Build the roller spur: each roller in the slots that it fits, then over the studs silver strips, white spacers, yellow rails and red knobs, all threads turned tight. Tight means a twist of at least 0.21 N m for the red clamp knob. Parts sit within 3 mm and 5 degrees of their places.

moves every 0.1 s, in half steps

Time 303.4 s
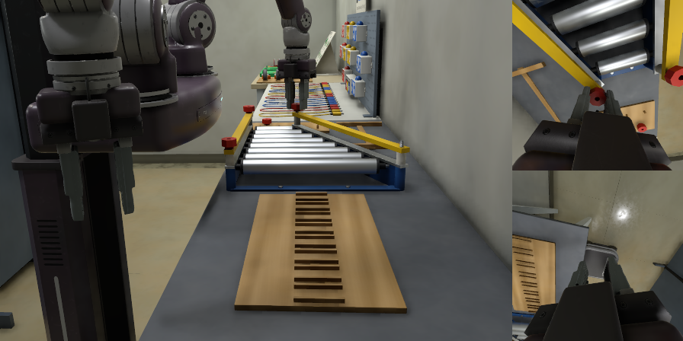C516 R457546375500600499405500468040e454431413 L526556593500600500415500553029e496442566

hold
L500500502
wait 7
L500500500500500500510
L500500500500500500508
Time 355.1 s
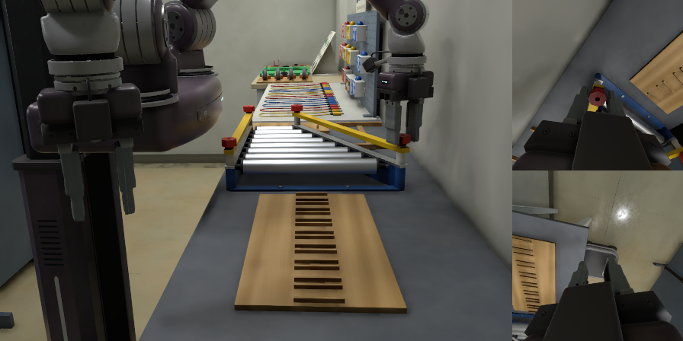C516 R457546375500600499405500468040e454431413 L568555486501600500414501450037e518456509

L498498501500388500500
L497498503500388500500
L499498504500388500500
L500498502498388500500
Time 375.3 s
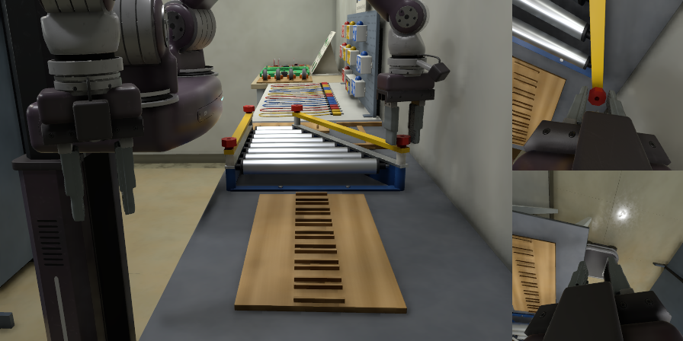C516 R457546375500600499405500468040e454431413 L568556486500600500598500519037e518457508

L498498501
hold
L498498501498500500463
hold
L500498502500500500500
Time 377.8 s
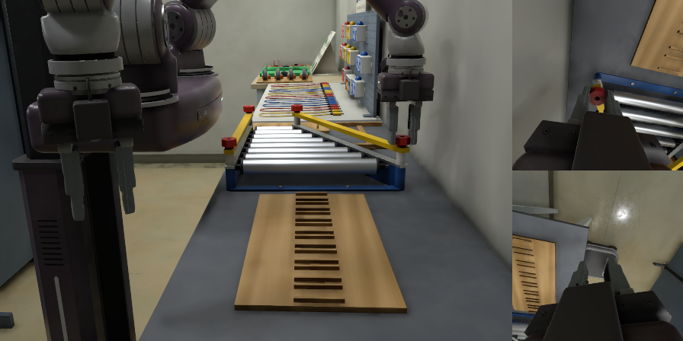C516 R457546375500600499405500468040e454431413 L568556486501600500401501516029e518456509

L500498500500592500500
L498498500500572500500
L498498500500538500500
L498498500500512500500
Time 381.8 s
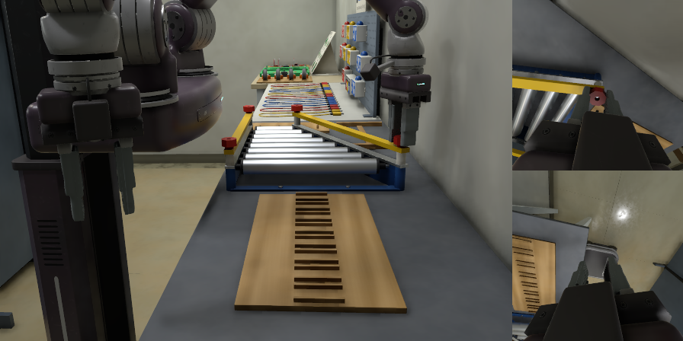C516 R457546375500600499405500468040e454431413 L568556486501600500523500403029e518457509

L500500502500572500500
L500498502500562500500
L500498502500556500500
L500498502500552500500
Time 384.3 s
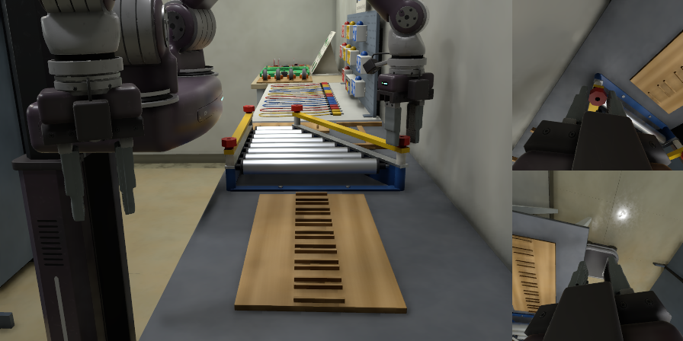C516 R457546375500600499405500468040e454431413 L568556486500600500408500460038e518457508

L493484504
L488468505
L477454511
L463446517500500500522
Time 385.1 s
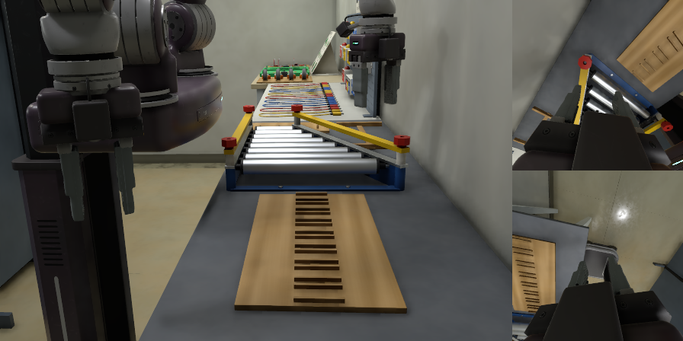C516 R457546375500600499405500468040e454431413 L556538491501600500408501460060e504440515

L474472512
L485482509
L492492506
hold
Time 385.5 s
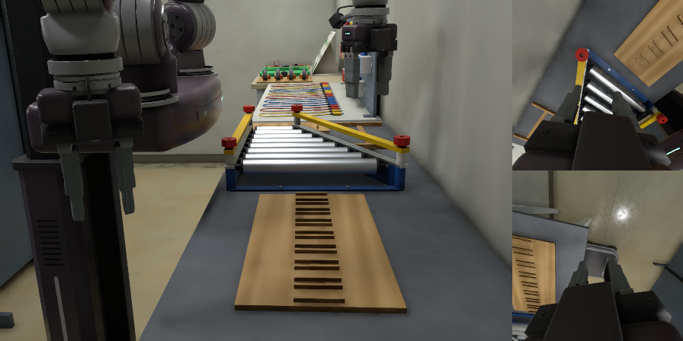C516 R457546375500600499405500468040e454431413 L552534493501600500408501460060e500437516

hold
hold
hold
hold
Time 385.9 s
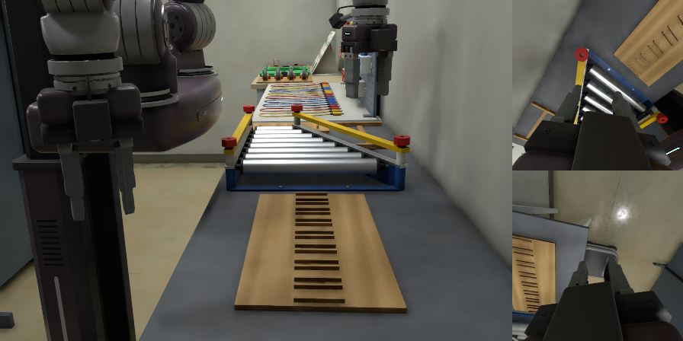C516 R457546375500600499405500468040e454431413 L552534493500600500408500460060e500437516

hold
hold
hold
hold
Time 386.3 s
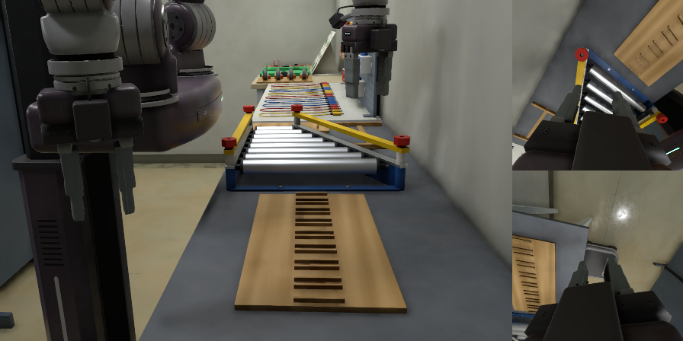C516 R457546375500600499405500468040e454431413 L552534493500600500408500460060e500437516

done
